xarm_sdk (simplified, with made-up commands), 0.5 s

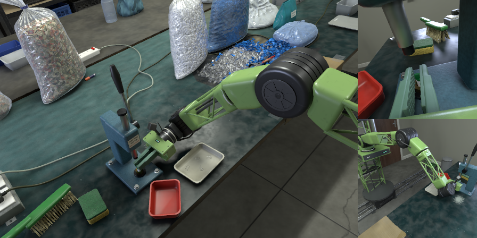R 1090 293 55, 0 98 -19, 100 0 0, 10. Base. Camera 524 546 753, 59 -48 -65, -69 -72 -10
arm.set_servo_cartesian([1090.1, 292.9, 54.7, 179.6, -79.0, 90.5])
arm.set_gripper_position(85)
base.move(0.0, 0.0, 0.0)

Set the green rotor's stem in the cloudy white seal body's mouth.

arm.set_servo_cartesian([1090.2, 293.1, 53.8, 179.5, -78.9, 90.6])
arm.set_gripper_position(209)
